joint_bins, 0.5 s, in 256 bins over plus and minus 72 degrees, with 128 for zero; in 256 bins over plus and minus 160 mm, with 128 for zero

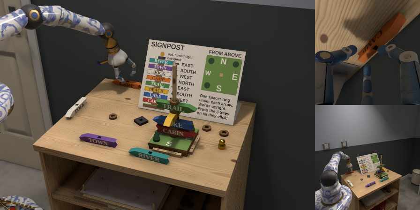R joints -48 73 -23 47 26 45 -46, 613 445 825, 26 17 -95, 24 94 24, 46, tips 0 -31 147, 27 15 147, -27 15 147. Torso joints 558. Base. Camera 868 -1235 1666, -5 86 -51, 100 5 -2

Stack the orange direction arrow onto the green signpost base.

123 129 129 126 129 128 136 97 128 128 128 128 128 128 128 128 128 128 128 128 128
